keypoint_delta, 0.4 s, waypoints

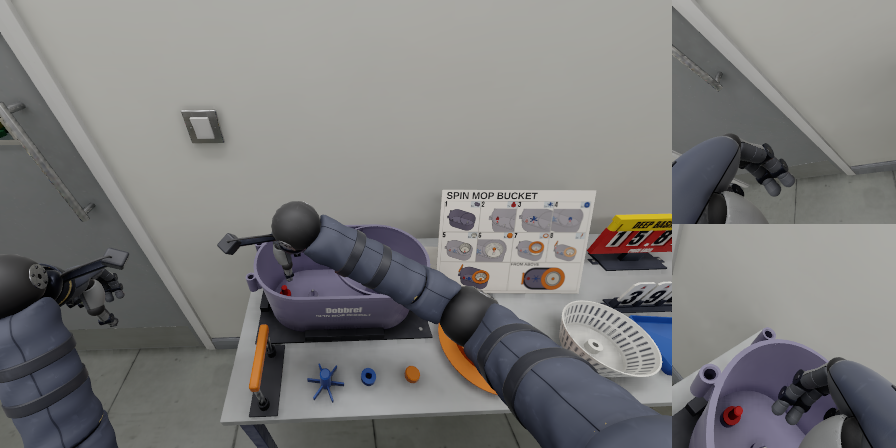R -109 464 400, -1 100 -3, -31 2 95, 37, tips 15 21 124, 24 73 125, 6 73 125, -10 40 66, -21 39 60. L -420 453 292, 1 100 0, 49 0 -87, 47, tips 15 -16 124, 24 -78 125, 6 -78 125, -10 -40 66, -21 -38 59. Base. Camera 675, 0 65 76, 100 0 0

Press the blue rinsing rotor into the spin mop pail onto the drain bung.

R533509419528496497517502493t500500500i500500500m500500500r500500500l500500500 L500500500502500496498500504t500500500i500499500m500500500r500500500l501500500
